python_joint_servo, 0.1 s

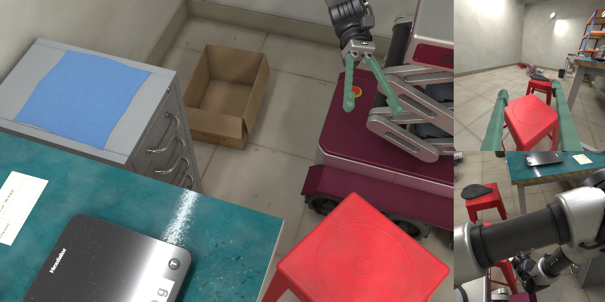R joints -1 75 12 133 79 65 -43, 195 304 268, -42 90 -10, 85 43 31, 96. Torso joints 47. Camera 223 952 1044, 24 -49 -84, -93 -35 -6
arm.servo_j([-0.025, 1.305, 0.203, 2.321, 1.379, 1.140, -0.754])
arm.gripper.move(0.096)
torso.move(0.047)

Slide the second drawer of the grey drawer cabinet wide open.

arm.servo_j([-0.104, 1.166, 0.193, 2.259, 1.359, 1.101, -0.494])
